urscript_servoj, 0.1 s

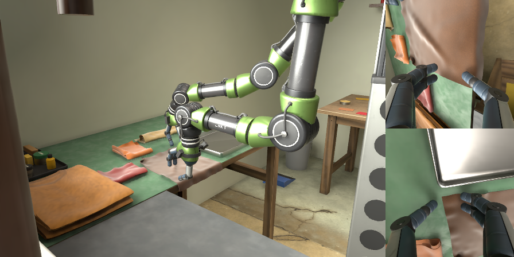R joints -11 30 50 -19 -51 -146, 672 -133 22, -10 2 -99, -96 26 10, 43, tips 0 -32 145, 12 28 146, -12 28 146. L joints -10 -3 97 0 -95 -14, 511 124 35, 56 -25 -79, -72 32 -61, 46, tips 0 32 145, 12 -31 147, -12 -31 146. Torso joints 668. Base. Camera -74 1053 534, 46 -83 -30, -87 -48 -1
servoj([-0.1842, 0.5320, 0.8719, -0.3281, -0.8857, -2.5510]) # right
rq_move(167) # right
set_thumb([0.000, -0.032, 0.145]) # right
set_index([0.012, 0.028, 0.146]) # right
set_middle([-0.012, 0.028, 0.146]) # right
servoj([-0.1769, -0.0571, 1.6843, -0.0077, -1.6621, -0.2421]) # left
rq_move(162) # left
set_thumb([0.000, 0.032, 0.145]) # left
set_index([0.012, -0.031, 0.147]) # left
set_middle([-0.012, -0.031, 0.146]) # left
set_torso([0.668])
set_base([0.000, 0.000, 0.0000])

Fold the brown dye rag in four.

servoj([-0.1994, 0.4618, 0.9745, -0.4057, -0.8316, -2.4930]) # right
rq_move(171) # right
set_thumb([0.000, -0.030, 0.145]) # right
set_index([0.012, 0.029, 0.146]) # right
servoj([-0.1771, -0.0571, 1.6805, -0.0065, -1.6570, -0.2427]) # left
rq_move(155) # left
set_thumb([0.000, 0.036, 0.146]) # left
set_base([0.000, 0.000, -0.0001])
